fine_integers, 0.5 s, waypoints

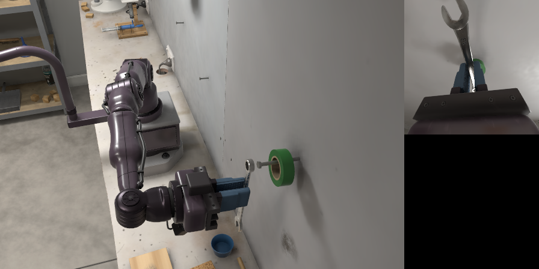R 579 98 407, 3 100 -9, -100 3 0, 13. Camera 972 -75 909, -73 20 -66, 27 96 -1
57862,9815,40655,-12482,12894,11469,1262

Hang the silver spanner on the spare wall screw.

57904,11113,40448,-12481,12889,11476,0
